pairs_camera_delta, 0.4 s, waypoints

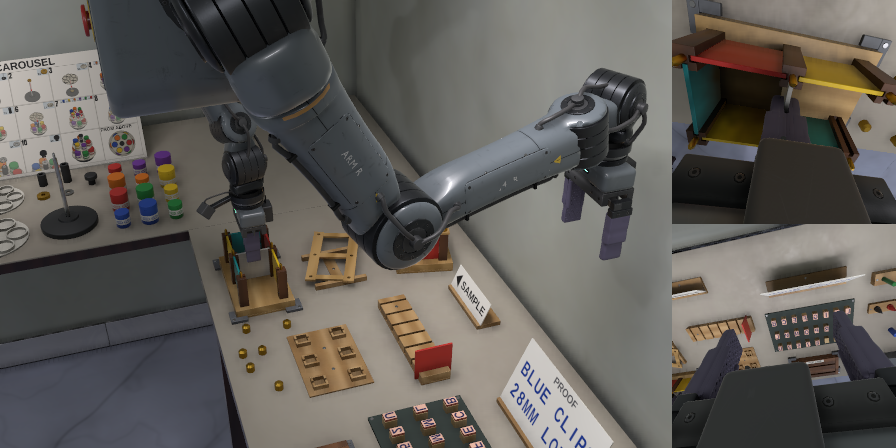R 370 11 1201, 3 84 54, 29 51 -81, 94. L -170 61 1689, 3 84 54, 29 51 -81, 3. Base. Camera 1035, -3 -84 -54

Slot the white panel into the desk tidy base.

R: position x=+0 y=+0 z=+0 | L: position x=+0 y=+1 z=+1 rotation rx=+0.1 ry=+0.0 rz=-0.1 grip=+15 | base forward=+0 left=+0 turn_left=+0.0
